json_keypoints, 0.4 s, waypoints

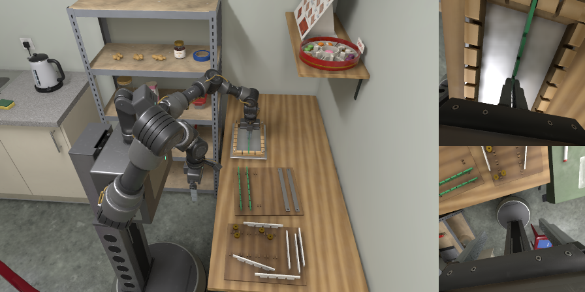R 289 -40 332, 0 0 -100, 0 -100 0, 110. L 466 637 41, 0 1 -100, 100 5 0, 4. Base. Camera 482 -855 1268, -10 75 -66, 99 12 -1
{"right": {"points": [289.1, -40.1, 451.5, 289.1, 24.9, 331.5, 289.1, -105.1, 331.5]}, "left": {"points": [465.8, 635.9, 160.6, 477.9, 637.8, 40.6, 453.6, 636.7, 40.6]}, "base": [0.0, 0.0, 0.000]}

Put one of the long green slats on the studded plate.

{"right": {"points": [289.2, -40.2, 451.5, 289.1, 24.8, 331.5, 289.1, -105.2, 331.5]}, "left": {"points": [465.9, 637.2, 154.9, 475.8, 638.4, 34.9, 455.8, 637.5, 34.9]}}
